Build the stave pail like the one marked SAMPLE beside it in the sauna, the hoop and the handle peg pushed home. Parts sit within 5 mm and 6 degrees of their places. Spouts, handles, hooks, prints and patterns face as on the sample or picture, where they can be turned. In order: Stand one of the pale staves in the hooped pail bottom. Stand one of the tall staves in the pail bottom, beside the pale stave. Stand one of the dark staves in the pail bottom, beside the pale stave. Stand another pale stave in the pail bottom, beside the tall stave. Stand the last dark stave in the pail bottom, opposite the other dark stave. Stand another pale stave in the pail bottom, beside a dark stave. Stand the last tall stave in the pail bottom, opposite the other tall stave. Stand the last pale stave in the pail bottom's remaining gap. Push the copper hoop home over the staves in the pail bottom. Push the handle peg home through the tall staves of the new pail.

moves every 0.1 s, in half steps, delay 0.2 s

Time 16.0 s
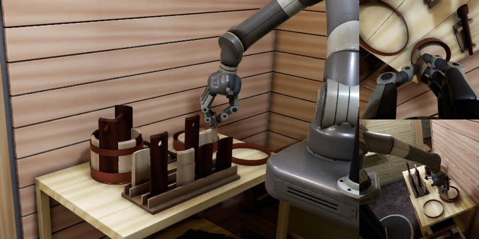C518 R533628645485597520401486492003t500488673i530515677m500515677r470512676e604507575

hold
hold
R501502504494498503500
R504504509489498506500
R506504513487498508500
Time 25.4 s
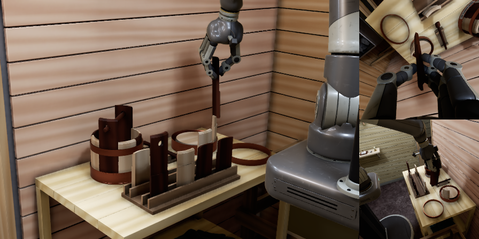C518 R530582631486595527402492480002t500485676i530513678m500510678r470515678e593484536

R499500573507464505500
R501500573507464505500r500483493
R501506575507466505500
R499518573507466507500
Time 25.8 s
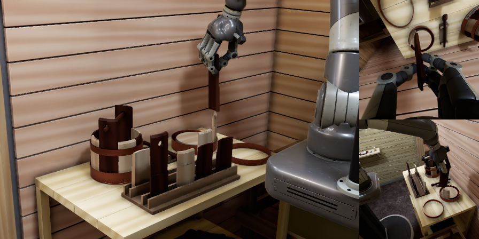C518 R530582648476594524412489454002t500485676i530513678m500510678r470515678e600490552

R499548559507472505500
R499576541507482503500
R499586518
R502584500502504502500
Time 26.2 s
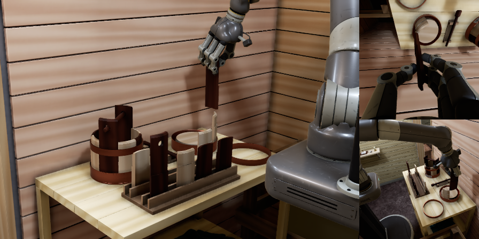C518 R530587663467592521427489433002t500485676i530513678m500510678r470515678e605501568

R506568491502512502500
R506550489502518500500
R504528491
R501508496500504500500
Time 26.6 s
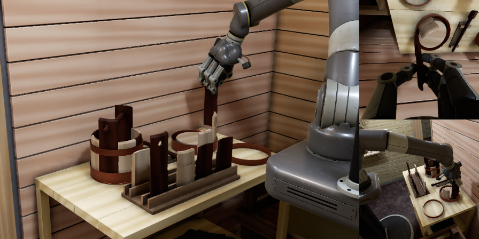C518 R530605666466591523427489433002t500485676i530513678m500510678r470515678e606507574

hold
hold
hold
hold
